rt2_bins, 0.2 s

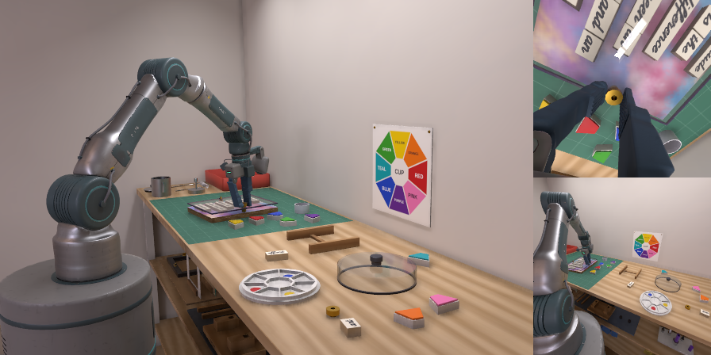R 599 313 49, 10 3 -99, 95 29 10, 25. Base. Camera -107 -1209 414, 45 88 -16, 89 -46 -3

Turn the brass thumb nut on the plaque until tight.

0 129 128 127 128 127 108 254 128 128 128
